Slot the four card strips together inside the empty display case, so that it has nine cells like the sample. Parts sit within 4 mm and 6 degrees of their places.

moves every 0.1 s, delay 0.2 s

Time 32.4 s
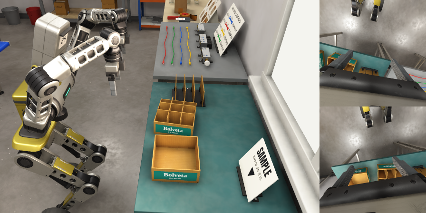C537 R453650480500600500501500600110e400615434 L451652549500600500500500600110e401617596

hold
R500499500 L500499500
R500495500e500495500 L500495500e500495500
R500490500e500489500 L500490500e500489500
R500485500e500484500 L500485500e500484500
R500481500e500481500 L500481500e500481500
R500477500e500479501 L500477500e500479499
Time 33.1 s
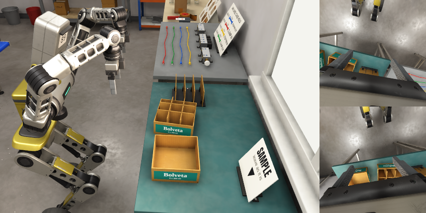C537 R453647480500600500501500600110e400611434 L451648549500600500500500600110e401613596

R500474500e500479501 L500474500e500479498
R500475500e500480501 L500475500e500479499
R500479500e500480500 L500479500e500480500
R500482500e500480499 L500482500e500480501
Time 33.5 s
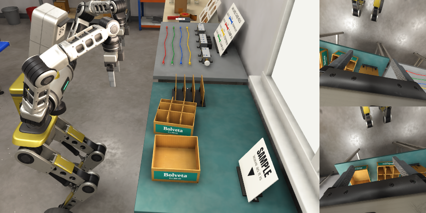C537 R453638480500600500501500600110e400604435 L451639549500600500500500600110e401606596

R500481500e500480499 L500481500e500480501
R500479500e500479500 L500479500e500480500
R500478500e500479501 L500478500e500479499
R500480500e500479500 L500480500e500479500
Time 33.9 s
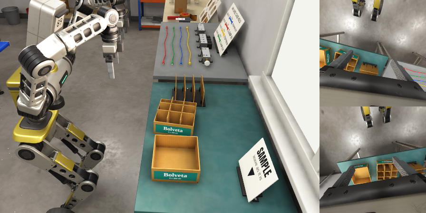C537 R453628480500600500501500600110e401593435 L451629549500600500501500600110e401595596

R500480500e500479500 L500480500e500479500
R500481500e500479499 L500481500e500480501
R500480500e500479500 L500480500e500479500
R500479500e500479500 L500479500e500479500
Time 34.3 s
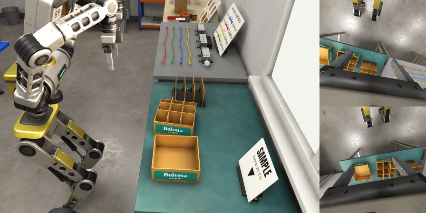C537 R453620480500600500501500600110e401586435 L451621549500600500501500600110e401588596

R500479500e500479500 L500479500e500479500
R500479500e500479500 L500479500e500479500
R500479500e500479500 L500479500e500479500
R500479500e500479500 L500479500e500479500
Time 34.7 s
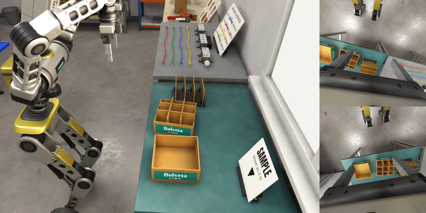C537 R453609480500600500501500600110e400574435 L451611549500600500501500600110e401577596

R500479500e500479500 L500479500e500479500
R500480500e500479500 L500480500e500479500
R500480500e500479500 L500480500e500480500
R500482500e500480499 L500482500e500480501
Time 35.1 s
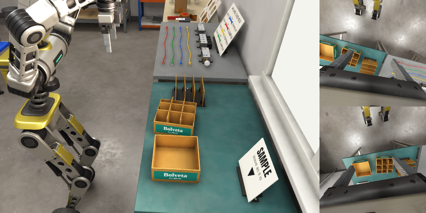C537 R453600480500600500501500600110e400565435 L451602549500600500500500600110e401568596

R500486500e500481498 L500486500e500481502
R500491500e500487498 L500491500e500487502
hold
hold
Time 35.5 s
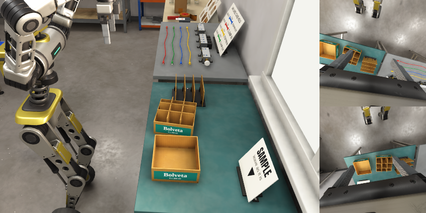C537 R453593480500600500501500600110e400558434 L451595549500600500500500600110e401560597

hold
hold
R500499500 B500500499
B500500491
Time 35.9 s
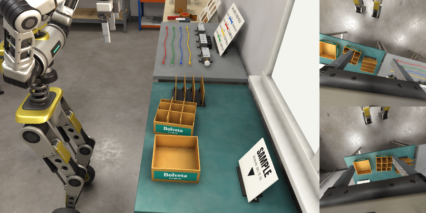C537 R453593480500600500501500600110e400558434 L451594549500600500500500600110e401560597

B501500474
B502500456
R500500498 L501499498 B503500445
R500500498 B503500443
